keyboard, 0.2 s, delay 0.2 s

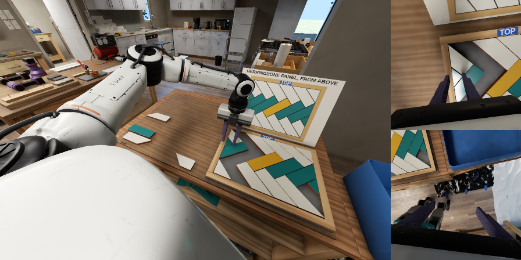R 402 241 -102, 0 100 0, 70 0 -72, 128. L 155 441 424, 0 100 0, 91 0 -42, 38. Base. Head 46 42. Camera 492, 0 67 74, 100 0 0

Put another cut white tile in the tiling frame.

L> a42 r11 w25 q10 z20
